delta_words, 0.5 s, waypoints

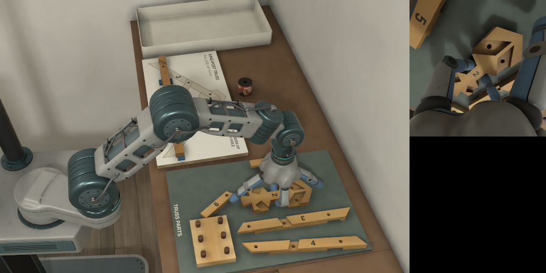R 182 1085 788, 0 100 0, 18 0 -98, 26, tips 0 -22 157, 123 0 139, 0 22 157, -123 0 139. Base. Camera 1115, -1 73 68, 100 2 0

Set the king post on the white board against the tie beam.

R up 8 ccw 1 close 19t500523488i489500509m500468481r511500509 B500500500
